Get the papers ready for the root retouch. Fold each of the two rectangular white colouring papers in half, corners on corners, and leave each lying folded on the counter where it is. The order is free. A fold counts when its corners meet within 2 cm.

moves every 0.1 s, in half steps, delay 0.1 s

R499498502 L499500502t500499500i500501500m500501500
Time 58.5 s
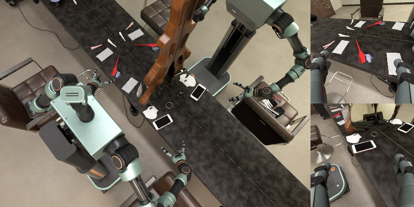C568 R562860323480556580597500524126t500425646i512574647m488574647e524789228 L438857450532549581588516455126t500575645i512426647m488426647e354807363

R504484508501496496500 L500510516497496498500t500491500i500509500m500509500
R512462517500490490500 L502524537491490495500t500488500i500512500m500512500
R518438529501482483500 L503536564484482495500t500489500i500511500m500511500
R520420539500478477500 L503542586478476493500t500492500i500511500m500511500
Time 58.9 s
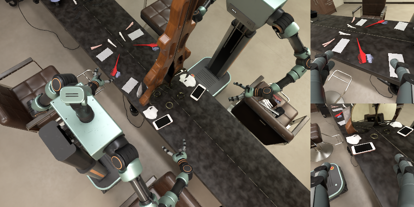C568 R564855325479557579596495529126t500425646i512574647m488574647e526787228 L438861454530552580590513459112t500565646i512436647m488436647e355809367

R518414542501476476500 L501538600476472491500t500493500i500511500m500511500
R512410540500474474500 L498532606476470491500t500494500i500511500m500511500
R504414534499472476500 L496518606476468491500t500494500i500511500m500511500
R499416530499472476500 L492504608476466491500t500494500i500510500m500510500
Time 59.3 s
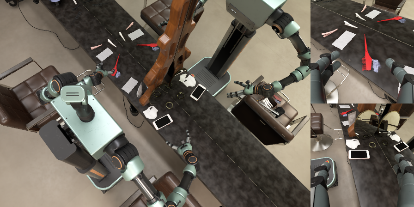C568 R567838333476562575587479545126t500425646i512574647m488574647e536775229 L439869475517563575597502476091t500557646i512449647m488449647e362815386

R493420528499474476500 L488490605476466491500t500493500i500504500m500504500
R487420526497474475500 L486478606477464490500t500492500i500504500m500504500
R481422524496474476500 L483464603476462489500t500497500i500501500m500501500
R477426520494474475500 L481452599476462486500t500493500i500509499m500509499
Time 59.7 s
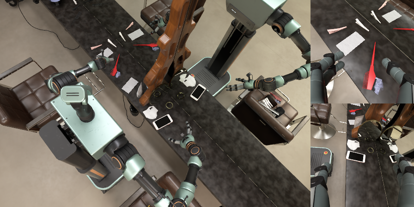C568 R566822339473568568572467561126t500425646i512574647m488574647e544761232 L436867497504574567600493502076t500549646i512455647m488455647e370814407

R472432513493474477500e506478505 L480438591475464483500t500499500i500501500m500501500
R467436507493474477500e502532501 L477428584476464481500t500497500
R465440503493474477500e496572505 L478418574475464480500t500498499
R466446498490476477500 L479410562476464479500
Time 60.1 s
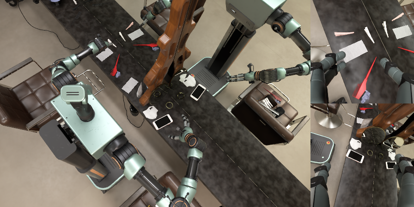C568 R560808342473576559553460575126t500425646i512574647m488574647e546756233 L432855515498585553594484529071t500546646i512458647m488458647e377805426

R465452496489476476500 L480404555476466476500
R465460493487478477500 L479400547477470474500
R473474492491486485500 L480400535478474473500
R485488493495494493500 L482400526480476474500
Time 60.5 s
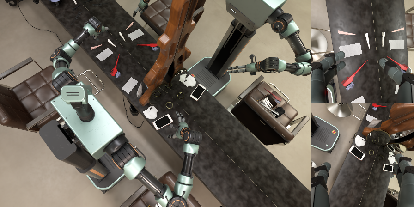C568 R554800341478584549533459585126t500425646i512574647m488574647e547771238 L428835526503593537581476554069t500544645i512457647m488457647e381793439

R495496493498498499500 L484412518483480476500
L487426510488486480500
L492456504491492488500
L494480501497496495500
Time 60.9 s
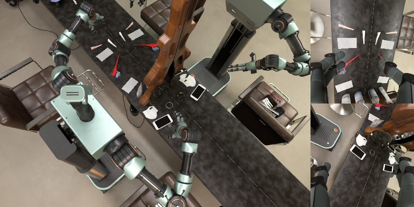C568 R553799341478585547531460586126t500425646i512574647m488574647e547774240 L426819530514595527569471566069t500544645i512457647m488457647e381783445

L498496499
hold
hold
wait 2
R498498493 L498496496
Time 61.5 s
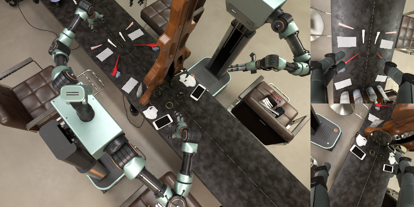C568 R553799341478585547532460586126t500425646i512574647m488574647e547774240 L426818530515595527568471567069t500544645i512457647m488457647e381781446

hold
hold
L498498496
hold
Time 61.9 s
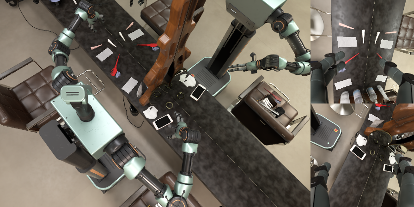C568 R553799340478585547531460586126t500425646i512574647m488574647e547771238 L425818530515595527568471567069t500544645i512457647m488457647e381781446

hold
R498502496 L500502497
R498510496e500508497 L500510497e504514501
R498522496e501522498 L498520496e504526501
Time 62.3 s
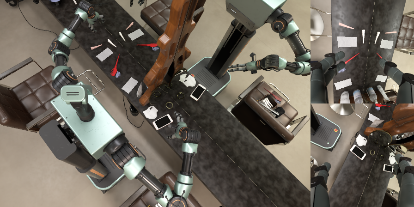C568 R553799340478585547532460586126t500425646i512574647m488574647e547771238 L426818530515595527568471567069t500544645i512457647m488457647e381781446

R498530496e500536500 L497530498e503536502
R500538497e500542500 L498536499e503542502
R500546497e500546500 L498544499e504546501
R500554497e498548499 L500552497e503548500
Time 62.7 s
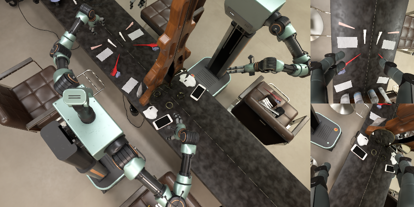C568 R553805340478585547532460586126t500425646i512574647m488574647e547777238 L425824530515595527568471567069t500544645i512457647m488457647e381788446

R498550496e498548499 L500550497e503548500
R498544496e500544500 L500544497e503546500
R498542496e500546500 L497542498e503544500
R498540496e500546500 L498540496e503544500
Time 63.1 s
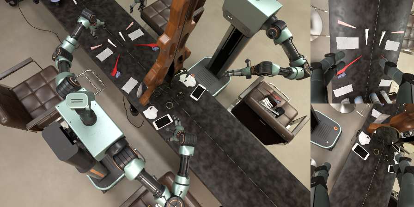C568 R553817340478585548532460586126t500425646i512574647m488574647e547786237 L426836530515595527568471567069t500544645i512457647m488457647e381797445

R498540496e502546501 L498538499e504544501
R500542497e500546500 L500540497e504546501
R500542497e499548502 L500540497e503544500
R500540497e499544502 L500538497e503542500
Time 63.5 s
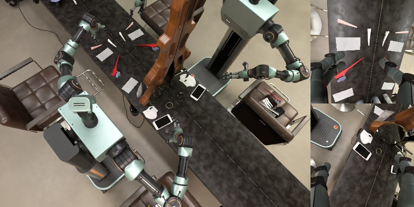C568 R553826340478585548532460586126t500425646i512574647m488574647e547795237 L425845530515595526568471567069t500544645i512457647m488457647e381806445

R498538496e500544500 L498538499e503542500
R498538496e500544500 L498538499e503544500
R498542496e500546500 L498542499e503546500
R500540497e500546500 L500540497e502544501
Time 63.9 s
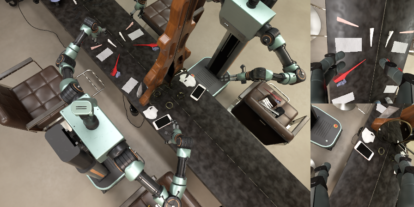C568 R553834340478585547532460586126t500425646i512574647m488574647e547803238 L425853530515595527568471567069t500544645i512457647m488457647e381815445

R500544497e499548502 L498542496e503546500
R500540497e500548503 L498538496e502544501
R498542496e500546500 L498540499e502544501
R497540498e500546500 L498540499e504544501
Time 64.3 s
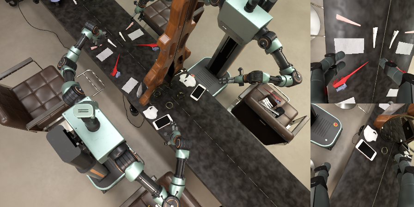C568 R553842340478585548532460586126t500425646i512574647m488574647e547812238 L425861530515595527568471567069t500544645i512457647m488457647e381824445

R497542498e500546500 L498542499e504544501
R500538497e500544500 L500538497e503542500
R500542497e500544500 L500540497e503544500
R500540497e500544500 L500538497e503544500
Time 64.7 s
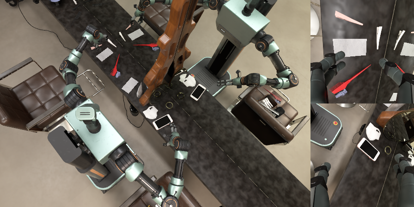C568 R553852340478585548532460586126t500425646i512574647m488574647e547821238 L425871530515595527568471567069t500544645i512457647m488457647e381832445

R498540496e500544500 L498538499e502544501
R498540496e502546501 L498540499e502544501
R500538497e500548503 L498538499e503544502
R500532497e502546504 L500532497e503542502
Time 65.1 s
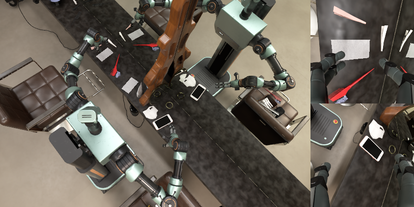C568 R553861340478585547531460586126t500425646i512574647m488574647e547830237 L425880530515595527568470567069t500544645i512457647m488457647e381841445

R500524497e502536504 L500522497e503532502
R498514499e502522501 L500512497e502520501
L498502499
hold
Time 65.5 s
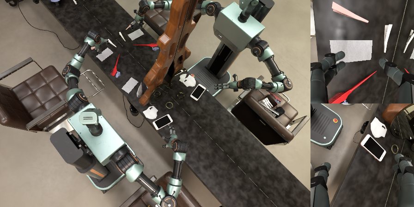C568 R553865340478585548532460586126t500425646i512574647m488574647e547836238 L426884530515595527568471567069t500544645i512457647m488457647e381848446

hold
hold
R498500496
L498506499495500503500
L496526499484498510500
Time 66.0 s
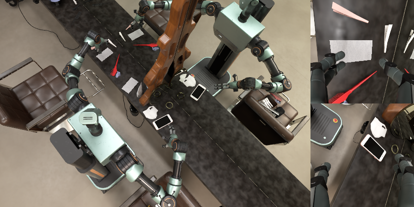C568 R553865340478585547532460586126t500425646i512574647m488574647e547838238 L425884530515595527568471567069t500544645i512457647m488457647e381848446

L498544499474498517500
L503554500468498521500
L504554498472498519500
L502552497479498514500
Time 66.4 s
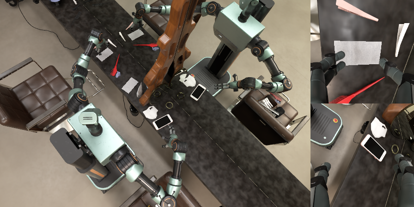C568 R553865340478585547532460586126t500425646i512574647m488574647e547837238 L425892530505599511569489571069t500544645i512457647m488457647e397850449

L501546496487498510500
L500536497
L500524497
L497512498
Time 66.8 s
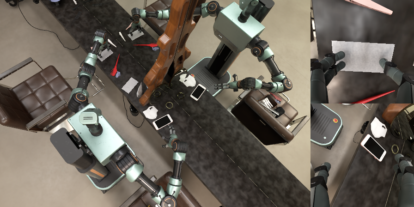C568 R553865340478585547532460586126t500425646i512574647m488574647e547837238 L425902529498600500569502573069t500544645i512457647m488457647e409846452

R500498497
hold
Lt500500501
hold
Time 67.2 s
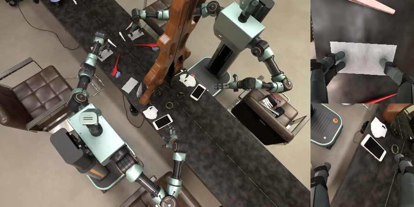C568 R553865340478585548532460586126t500425646i512574647m488574647e547837238 L425903529497600500569502573070t500544645i512457647m488457647e409847451

L498504499
L498508499
L498510499t500501500
hold
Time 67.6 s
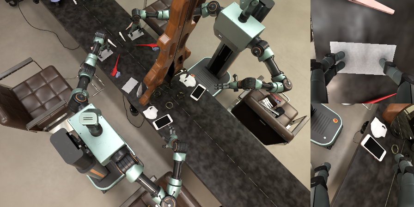C568 R553865340478585548532460586126t500425646i512574647m488574647e547837238 L425903529498600501569501573069t500543646i512457647m488457647e409847451

hold
L500510497t500498500i500502500m500503500
L500508497t500489500i500511500m500511500
Lt500488500i500512500m500512500
L497504498t500488500i500512500m500512500
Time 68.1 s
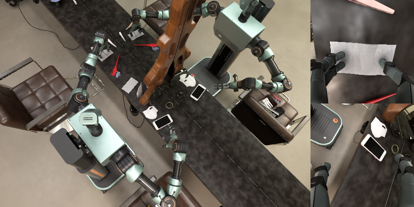C568 R553865340478585548532460586126t500425646i512574647m488574647e547837238 L425903529498600501569501573066t500542646i512459647m488458646e409847451

L497492498t500488500i500512500m500512500
L497476498t500488500i500513500m500512500
L498462499t500488500i500513500m500512500
L498460496t500487500i500513500m500512500
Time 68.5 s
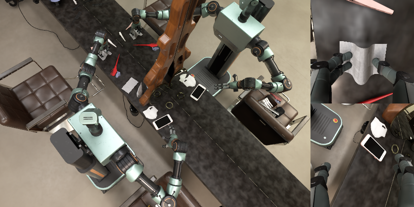C568 R553865340478585547532460586126t500425646i512574647m488574647e547837238 L425901529498600500569501573036t500527646i512474647m488473646e409847452

L498464496t500489500i500506500m500512500
L498472496t500494500i500506500m500505500
L500482500t500497500m500505500
L500488500t500496498i500505498m500502499
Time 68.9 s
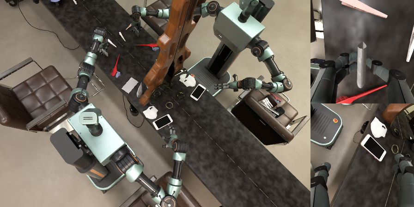C568 R553865340478585547532460586126t500425646i512574647m488574647e547837238 L425894529497600501569501573012t500514646i512485647m488485647e408845452

L500490497t500493497i500507497m500505498
L498492496t500492497i500507498m500505498
Lt500495499i500504499
Lt500498500m500501500
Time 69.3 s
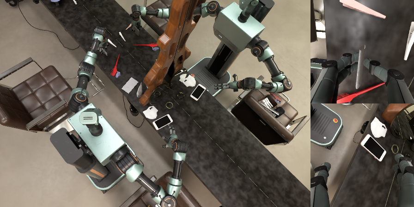C568 R553865340478585547532460586126t500425646i512574647m488574647e547837238 L425893529498600500569501573001t500508643i512492645m488489645e408845452

hold
Lt500501501i500500501
Lm500499501
Lt500502501i500499501
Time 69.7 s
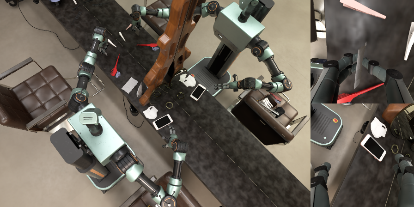C568 R553865340478585547532460586126t500425646i512574647m488574647e547837238 L425893529498600500569501573000t500508644i512492646m488490645e408845452

hold
hold
hold
L511500509505502494500
L522506517510504487500
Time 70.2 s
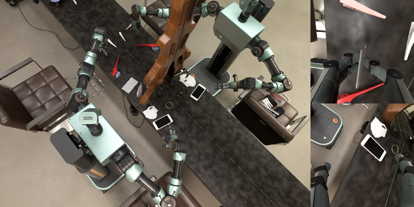C568 R553865340478585547532460586126t500425646i512574647m488574647e547837238 L425893529498600501569501573002t500509645i512492646m488489646e408845452

L527510521515504481500
L521514519519504479500
L513514513521504476500
L503516505523506474500
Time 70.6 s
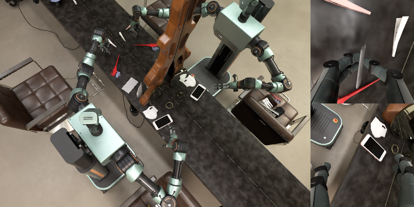C568 R553865340478585547532460586126t500425646i512574647m488574647e547837238 L431895534511599511570484570002t500509645i512492646m488489646e405847451

L494514495521506473500
L486512489521506473500
L481510482521506473500
L478512480521506473500
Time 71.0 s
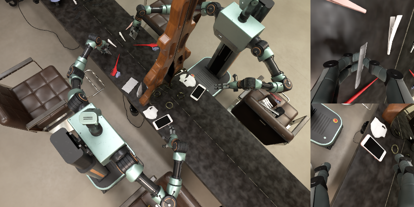C568 R553865340478585547532460586126t500425646i512574647m488574647e547837238 L430899534529592525568462563002t500509645i512492646m488489646e388852446

L474510477519504476500
L474508477516504480500
L484504482
L493500492504502495500
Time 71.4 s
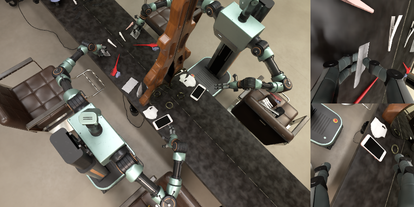C568 R553865340478585547532460586126t500425646i512574647m488574647e547837238 L425901530543583535563445555002t500509645i512492646m488489646e366844439

L500498497500500497500
hold
hold
hold
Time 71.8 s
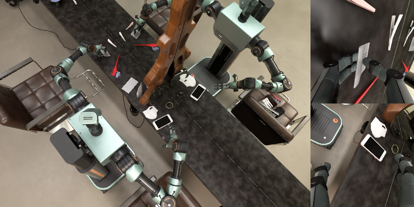C568 R553865340478585547532460586126t500425646i512574647m488574647e547838238 L425901529544582535562444555002t500509645i512492646m488489646e363841439

hold
L495494496498500503500t500503501i500498501m500498501
L491488493495500506500t500512501i500489501m500490501
L489484489493500509500t500522501i500478501m500480501
L487484485493500509500t500524500i500476500m500478500
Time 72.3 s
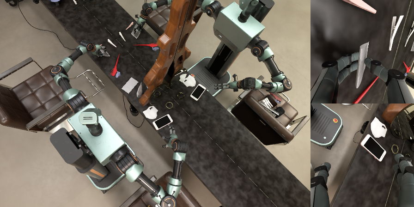C568 R553865340478585547532460586126t500425646i512574647m488574647e547837238 L424900529542585533563447556013t500516646i512486647m488484647e363841439

L484482485491500511500i500482499
L481478482490502513500i500490499
L479472481489502514500
L479468481486500517500
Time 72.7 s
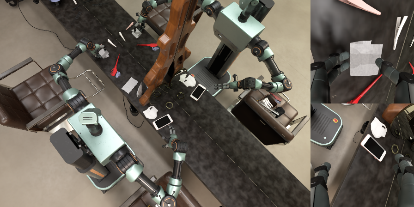C568 R553865340478585547532460586126t500425646i512574647m488574647e547837238 L421896525535590527568456559053t500536646i512465647m488466647e363836440

L479464481484500518500
L482460484482500519500
L484456488482500519500
L492458491485500519500
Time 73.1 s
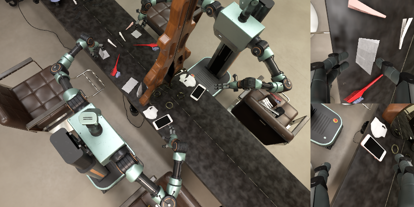C568 R553865340478585547532460586126t500425646i512574647m488574647e547837238 L417889522523596517572472563055t500537646i512464646m488465647e365836442

L495472493491500511500
hold
L498496496
hold
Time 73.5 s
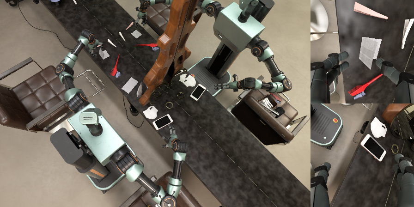C568 R553865340478585547532460586126t500425646i512574647m488574647e547837238 L416885521516598511574480564055t500537646i512464646m488465647e371841444

hold
L483514492502512497500
L470530487505520494500
L478536493505518494500
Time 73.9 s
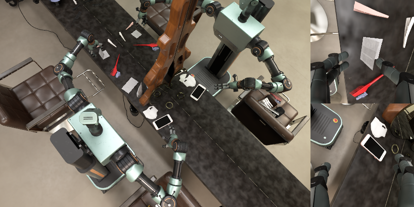C568 R553865340478585547532460586126t500425646i512574647m488574647e547837238 L414887520518598512577479560055t500537646i512464646m488465647e369839443

L500536503
L522530514
L532522520
L534520522
